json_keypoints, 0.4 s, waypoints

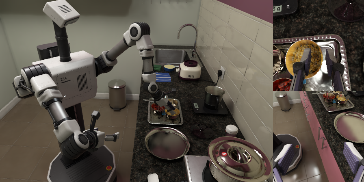R 600 -83 213, -39 78 -48, 88 48 6, 90. L 559 411 78, 41 52 -75, 63 -75 -18, 28. Camera 1173 -418 801, -65 57 -50, 66 76 0
{"right": {"points": [646.7, -177.4, 270.7, 551.5, -109.6, 209.3, 648.0, -57.3, 215.9]}, "left": {"points": [510.5, 349.3, 168.7, 574.5, 393.4, 74.2, 544.1, 429.5, 82.6]}}

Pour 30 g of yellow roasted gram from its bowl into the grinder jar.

{"right": {"points": [646.8, -177.3, 270.6, 551.4, -109.6, 209.3, 648.3, -57.1, 215.9]}, "left": {"points": [512.7, 348.5, 137.3, 576.8, 392.5, 42.8, 546.5, 428.6, 51.1]}}
